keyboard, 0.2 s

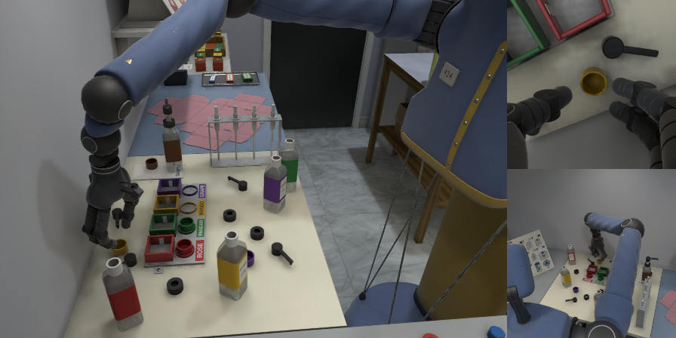R -332 642 697, -8 100 2, -41 -1 -91, 45, tips 0 -34 177, 15 33 178, -15 33 178. Base. Camera 710, 0 55 83, 100 0 0

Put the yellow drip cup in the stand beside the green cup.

> f25 s2
